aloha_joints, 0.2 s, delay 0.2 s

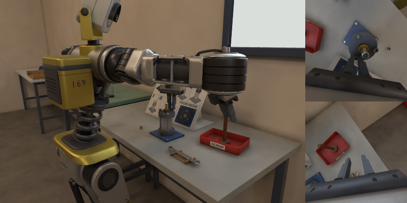R joints 56 93 -58 135 -114 79 72, 361 -378 199, 37 -18 -91, -45 -89 0, 32. L joints 88 9 -96 86 -91 83 -86, 433 -21 143, 0 0 -100, -30 95 0, 12. Torso joints 464. Base. Camera -364 -765 473, 64 72 -26, 74 -67 -2
[1.542, 0.164, -1.683, 1.499, -1.596, 1.456, -1.501, 0.11, 0.973, 1.617, -1.018, 2.351, -1.983, 1.374, 1.257, 0.30, 0.464, 0.000, 0.000, 0.000]

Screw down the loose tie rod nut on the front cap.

[1.542, 0.166, -1.682, 1.501, -1.591, 1.454, -2.241, 0.00, 0.973, 1.618, -1.019, 2.352, -1.983, 1.373, 1.257, 0.30, 0.464, 0.000, 0.000, 0.000]
